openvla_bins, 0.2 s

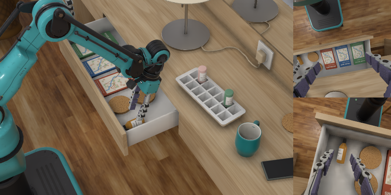R -36 47 1750, -28 76 58, -47 -64 61, 48. L -297 -321 1782, 3 68 74, -46 -64 61, 116. Camera 2079, -4 -68 -74

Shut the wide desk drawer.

111 105 113 135 137 119 105 128 128 128 128 128 128 255
